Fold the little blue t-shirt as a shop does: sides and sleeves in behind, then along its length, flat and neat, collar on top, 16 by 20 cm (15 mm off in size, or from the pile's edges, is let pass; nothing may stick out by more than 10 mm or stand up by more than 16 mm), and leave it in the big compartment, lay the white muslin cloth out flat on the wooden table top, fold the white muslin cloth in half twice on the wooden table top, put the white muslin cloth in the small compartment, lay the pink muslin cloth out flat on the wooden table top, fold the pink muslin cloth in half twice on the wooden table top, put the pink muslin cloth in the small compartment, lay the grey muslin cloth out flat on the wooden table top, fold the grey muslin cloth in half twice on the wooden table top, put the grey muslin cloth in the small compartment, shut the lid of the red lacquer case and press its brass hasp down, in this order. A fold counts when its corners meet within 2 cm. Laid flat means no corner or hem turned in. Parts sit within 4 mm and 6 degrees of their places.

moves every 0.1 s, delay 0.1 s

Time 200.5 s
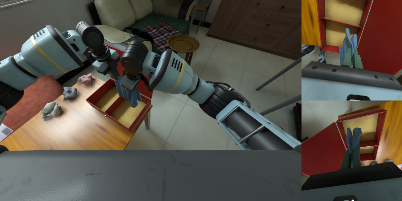C558 R479605331483595526449514415007e558575293 L455602347515599507551486585007e394555287 E500558

R504515504502498499500 L502515502503497498500
R504515505503498499500 L502515502502498498500
R504515505503498498500 L503514502502498499500e500505499
R504515505502498499500 L503514502502497499500e499505498
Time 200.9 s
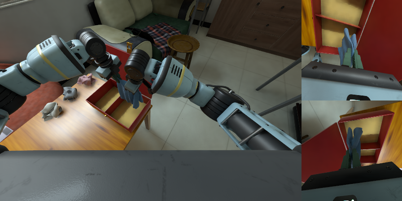C558 R480611333484594529453518414007e559577291 L456608347516598511548482586007e393558286 E500558

R504514506502498499500 L503513503503497498500e499505498
R504514507504498498500 L502514504504498498500
R504514507505498498500 L503515505504498498500
R505513508504498498500 L504514505504498498500
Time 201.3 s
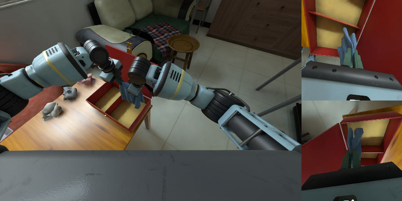C558 R482618336486594532456523413007e561579290 L457615349518597517544477587007e393561285 E500558

R505513508504498498500 L504512506505499498500
R505511509505499498500 L505510507505499498500
R506509510505499498500 L505508508504499498500
R507507512504500498500 L506507510504500498500
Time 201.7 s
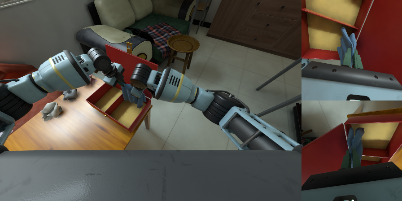C558 R484623339487592538459530414007e563580290 L459620352520595523541470586007e394564285 E500558

R508506512504500498500 L507507512504500498500
R508504513505500498500 L507505513505500498500
R507503512504500499500 L508503512505500498500
R505502510503500499500 L506502510503500498500
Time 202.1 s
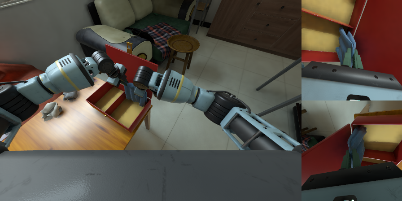C558 R488625345490589544461537416007e564581290 L462622357523593529540464584007e397566285 E500558

R504501507502500499500 L504501507502500499500
R502500504 L502500504
R501500501
hold
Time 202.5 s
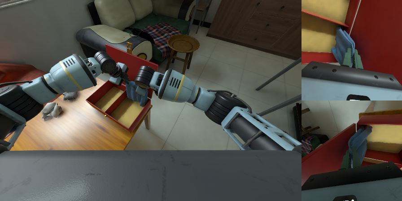C558 R489626347491589545461539416007e564580290 L464623360524592531539461583007e398567286 E500558

hold
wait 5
R499502499e500498501 L499503498
R498505497 L498505497499500500500
R497507495499500501500 L496508495498500500500
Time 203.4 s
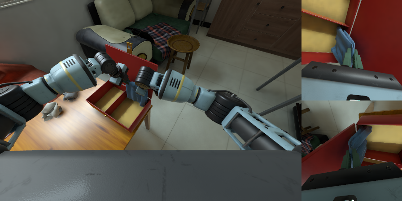C558 R489627347491589545461539416007e564580290 L463624359524592531539462584007e398567286 E500558

R495509492498500501500 L495509493498500501500
R494508490498501500500 L494508490
R493506489 L494505489
R492504488501501500500 L493504488500501500500
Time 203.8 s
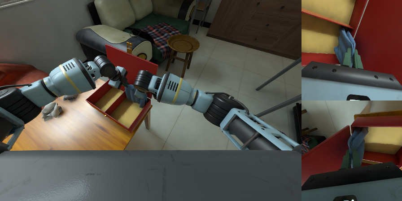C558 R486630343490590543460536416007e562582289 L461627355523593529540464584007e395568284 E500558

R492504487 L492504488
R492505487501501499500 L492504488501501499500
R492505487 L492504488502501499500
R492505487502501499500 L493505488502501499500
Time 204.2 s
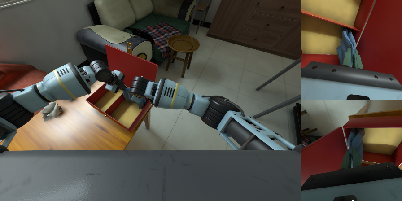C558 R483632337491589545459538417007e560585287 L458629350524592530541462583007e389569279 E500558

R493507488503501499500 L493507488503501498500
R493509489503501498500 L493508489503501498500
R493509490504501498500 L493509489503501498500
R494510490504501498500 L494510490503501498500e489501489
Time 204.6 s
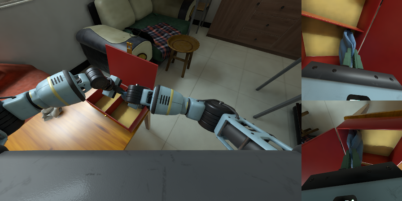C558 R479636332494587549459543419007e557587285 L454632345527590534541457581007e384571274 E500558

R494510490503501498500 L494510490503501499500
R495511491503501498500 L495510491503501499500
R495511491 L495511492502500499500
R495512492502500499500 L495512493502500499500
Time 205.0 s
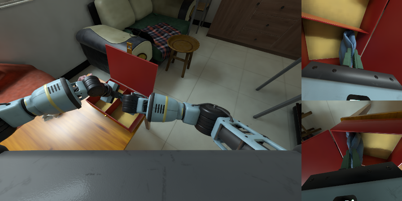C558 R477640328496585552459547422007e554590283 L452637341529588537541454579007e380572270 E500558

R495513493502501499500 L495513493502501499500
R496513494502501499500 L496513493502501498500
R496513494e496503498 L497512494502501499500
R498510495501500499500 L498510496
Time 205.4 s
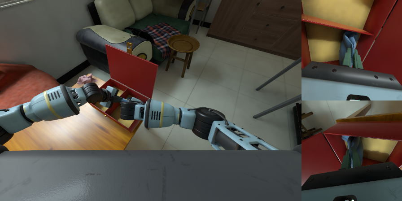C558 R475646325498584554459549423007e552592281 L450643338531587539541451577007e378574266 E500558

R499506497 L499507498501500499500
R499503499501501500500 L499503499
hold
hold
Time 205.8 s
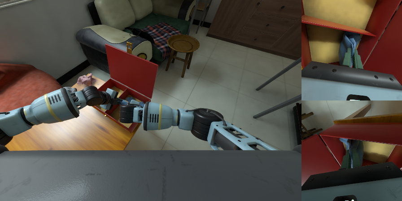C558 R474647324499583555459550424007e551593281 L450644337531586540541450576007e378575265 E500558

R501500500
hold
R499502499499500500500 L499502499
R498504497498500500500 L498504497498500501500
R497506495497500501500 L496507494497500501500
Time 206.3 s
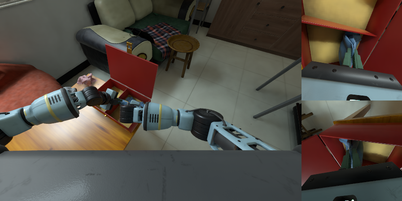C558 R474648323499584554459549423007e551593280 L449645336531587539541451577007e378575265 E500558

R496507494496500502500 L496509493496501501500
R495509493496500501500 L495511491495501502500
R494509492496500501500 L495510491495500502500
R494509492495500502500 L494511491495500501500
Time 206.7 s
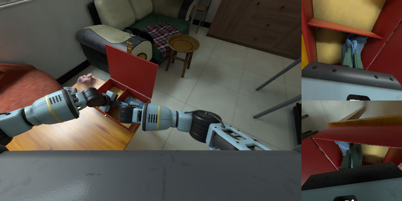C558 R472652320497587549458543420007e549594279 L447649333529590532542458580007e378575265 E500558

R495509492495500502500 L494511491495500501500
R495509492494500502500 L494511491494500502500
R495509492493500502500 L494510491493500503500
R495509493493500503500 L494510491493499503500
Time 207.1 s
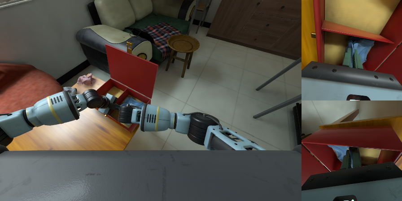C558 R470656317494591540457534417007e548596277 L445654329527593524543466584007e378576265 E500558

R495509492492499504500 L494511490493499503500
R495508492492499503500 L494511490492500503500
R495508493492499503500 L494510491492500503500
R494508493492500503500 L495510492492500503500
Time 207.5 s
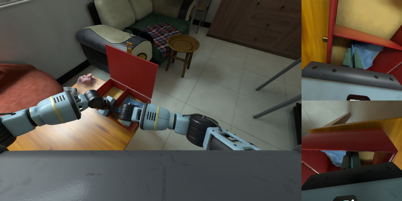C558 R468660313489595529457522413007e547597276 L442659324522597513544478587007e380577266 E500558

R496508493493501502500 L495510492492500503500
R497505494494500502500 L496507494494500502500
R498504496496500502500 L498505496496500501500
R499502498498500501500 L499503497e502498503
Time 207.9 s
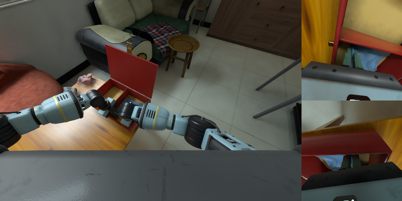C558 R466663311487597521456513411007e546598275 L440662322520598505544487589007e382578267 E500558

hold
hold
hold
R499500499499501500500 L499500500499501501500
R499500498 L499500499498501501500
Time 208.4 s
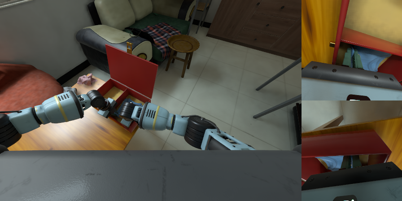C558 R466663311487597520456512411007e545598275 L440663322519598504544488589007e382577268 E500558

R498500497498501501500 L499501498498501501500
R497500495497502501500 L499501498498502502500
R496500494496503501500 L498500498497503503500
R496501494497503501500 L498500497496502503500
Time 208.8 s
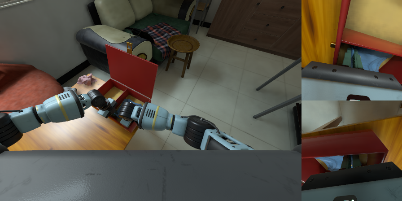C558 R465663309486598517453509412007e544598274 L440663321517599501547491588007e383577269 E500558

R496501495497502501500 L498501497497502502500
R497500496497502501500 L498501497497502502500
R498500497498502501500 L499501498498502502500
R499500497 L499501499
